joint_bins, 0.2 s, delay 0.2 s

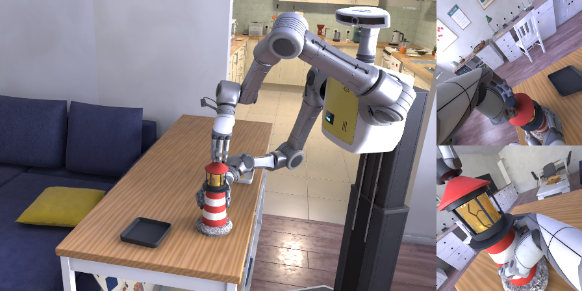R joints 5 14 -18 100 -142 35 -132, 575 -3 99, 22 86 -47, 97 -25 0, 72, tips 11 6 134, 25 92 135, 6 95 135, -11 95 131. L joints 123 18 -117 105 106 -77 165, 574 -1 281, 0 -1 -100, -35 -94 1, 22, tips 15 -31 134, 25 -69 136, 6 -69 135, -11 -63 131. Torso joints 850. Base. Camera 935 1277 829, -26 -90 -36, -97 26 4

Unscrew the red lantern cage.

128 128 128 128 128 128 128 139 128 128 128 128 128 128 128 128 128 128 128 128 128 128 128 128 128 128 128 57 128 142 132 129 118 130 128 124 129 128 127 128 128 128 128 128
